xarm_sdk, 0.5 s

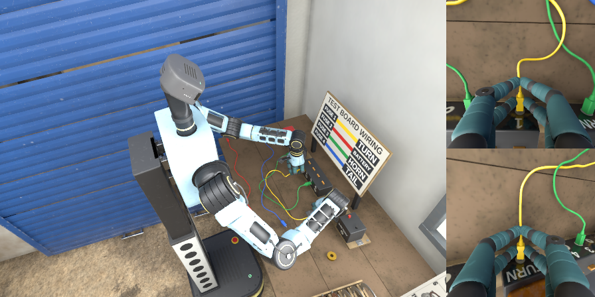R 481 -196 843, 4 34 -94, 5 94 34, 0, tips 18 -5 131, 19 6 131, -19 11 131, -19 -11 131. L 504 52 845, -1 0 -100, 8 100 0, 0, tips 19 5 131, 19 -7 131, -19 -12 131, -19 11 131. Base. Camera 12 -684 1922, 15 69 -71, 93 -34 -14
right.set_servo_cartesian([480.6, -196.3, 843.1, 159.9, 1.2, 176.8])
right.set_gripper_position(0)
right.move_thumb(18.5, -4.5, 130.6)
right.move_index(18.6, 5.6, 131.0)
right.move_middle(-18.6, 11.2, 131.0)
right.move_ring(-18.6, -11.2, 130.6)
left.set_servo_cartesian([503.6, 52.4, 844.7, 179.9, -0.6, 175.2])
left.set_gripper_position(0)
left.move_thumb(18.6, 5.2, 130.9)
left.move_index(18.6, -6.8, 131.2)
left.move_middle(-18.6, -11.7, 130.7)
left.move_ring(-18.6, 10.6, 130.9)
base.move(0.0, 0.0, 0.0)

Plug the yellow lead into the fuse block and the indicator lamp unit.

right.set_servo_cartesian([494.5, -198.2, 844.0, 159.9, 1.6, 176.6])
right.move_thumb(18.2, 20.6, 113.9)
right.move_index(18.6, -30.5, 103.3)
right.move_middle(-18.6, -26.0, 105.2)
right.move_ring(-18.6, 24.8, 105.8)
left.set_servo_cartesian([517.2, 51.7, 845.0, 179.9, -0.1, 175.2])
left.move_thumb(18.6, -20.6, 114.2)
left.move_index(18.6, 30.4, 103.0)
left.move_middle(-18.6, 24.9, 105.9)
left.move_ring(-18.6, -25.8, 105.2)
